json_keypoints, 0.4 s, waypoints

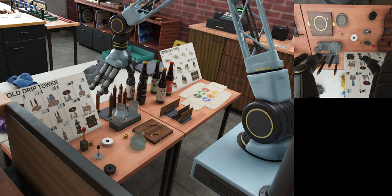R 695 80 271, 0 0 -100, -1 100 0, 125, tips 0 -76 176, 30 124 157, 0 72 178, -30 124 157. Base. Camera -95 791 772, 58 -67 -46, -72 -69 10
{"arm": {"points": [695.8, 79.6, 391.3, 696.0, 7.5, 271.1, 694.7, 152.2, 271.4], "thumb": [0.0, -76.3, 176.0], "index": [30.3, 124.5, 157.2], "middle": [0.0, 71.7, 177.9], "ring": [-30.3, 124.5, 157.2]}, "base": [0.0, 0.0, 0.000]}

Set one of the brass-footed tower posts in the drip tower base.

{"arm": {"points": [764.3, 8.8, 392.6, 764.9, -50.1, 272.5, 762.8, 68.0, 272.7], "thumb": [0.0, -65.0, 176.3], "index": [30.3, 124.8, 157.1], "middle": [0.0, 54.2, 178.0], "ring": [-30.3, 124.8, 157.1]}, "base": [-0.2, 0.0, 0.000]}
